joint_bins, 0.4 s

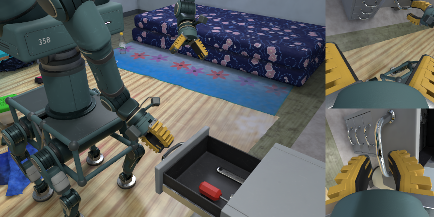R joints 2 91 2 103 1 -62 72, 525 -8 53, 75 21 -63, 65 0 76, 27. L joints 49 50 -5 126 94 41 11, 386 302 194, 54 -55 -64, -44 -83 34, 87. Torso joints 54. Camera 946 -495 583, -55 64 -54, 76 65 -1

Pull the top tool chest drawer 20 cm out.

126 112 127 171 129 101 130 250 128 127 128 128 128 128 128 254 127
